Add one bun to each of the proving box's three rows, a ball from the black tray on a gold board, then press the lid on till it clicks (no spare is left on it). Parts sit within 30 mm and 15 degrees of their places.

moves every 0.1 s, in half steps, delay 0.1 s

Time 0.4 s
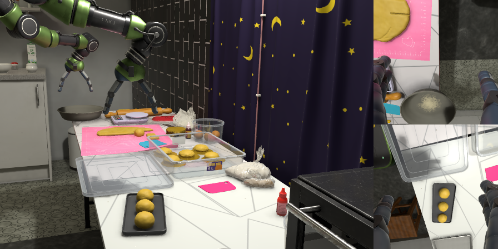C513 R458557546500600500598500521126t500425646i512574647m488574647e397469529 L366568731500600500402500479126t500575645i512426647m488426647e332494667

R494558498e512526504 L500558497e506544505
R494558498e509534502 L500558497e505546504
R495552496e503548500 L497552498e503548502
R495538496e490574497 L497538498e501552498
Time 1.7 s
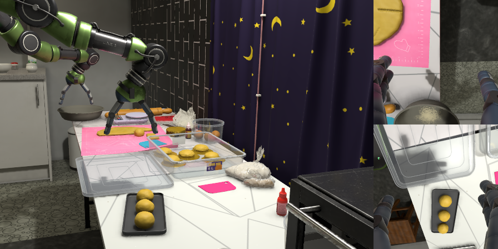C513 R458572547500600500598500521126t500427646i512571647m488571647e398484529 L367582731500600500402500479126t500573646i512429647m488429647e332510667

R501522488499468489500t500507500i500498500m500498500 L534508446497530500500t500489500i500511500m500511500
R505528484498452483500t500511502i500492501m500492501 L549512419494544501500t500489500i500511500m500511500
R501536478495436481500t500501500i500499500m500499500 L565516391490556503500t500489500i500511500m500511500
R497538475495424481500t500512501i500490501m500490501 L573516372490566503500t500489500i500511500m500511500
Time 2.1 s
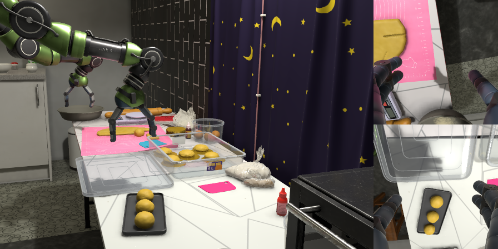C513 R460576545508600500590493543103t500441647i512561648m488561648e393492529 L374585720499600497400499500096t500558646i512444647m488444647e333514660

R486534472494418485500t500498499i500501499m500501499 L575512359490572503500t500489500i500511500m500511500
R474528468493416490500t500504500i500496500m500496500 L573510355492574501500t500489500i500511500m500511500
R461520462492416494500t500494499i500503499m500503499 L572506353491572498500t500489500i500511500m500511500
R452514458493418500500t500496499i500502499m500502499 L569504354491570498500t500489500i500512500m500512500
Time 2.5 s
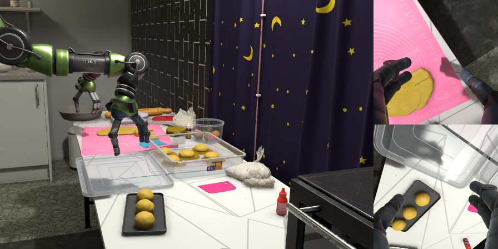C513 R458582540516599503556489582097t500443647i512558647m488558647e379509527 L388587695495600493410499544070t500544646i512457647m488457647e335521645

R442508453492420504500 L569500354491568496500t500488500i500512500m500512500
R435504450492422507500 L569498354492566494500t500488500i500512500m500512500
R427500447493422510500 L569496354492562491500t500487500i500513500m500513500
R423494443494424511500 L567494353490560490500t500487500i500512500m500512500
